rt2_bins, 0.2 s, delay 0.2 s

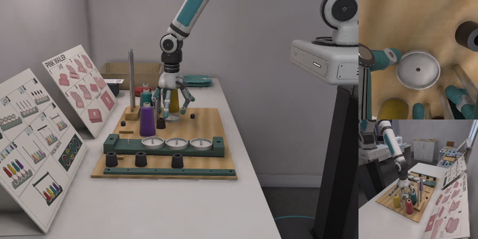R 577 -177 54, 0 0 -100, 88 -47 0, 80, tips 0 -48 147, 113 -37 129, 28 39 147, -28 39 147, -113 -37 129. Base. Camera 562 1058 471, -1 -94 -35, -100 1 1

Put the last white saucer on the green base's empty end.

0 128 128 119 128 128 128 126 128 128 128 128 128 128 128 128 128 128 128 128 128 128 128 128 128 128
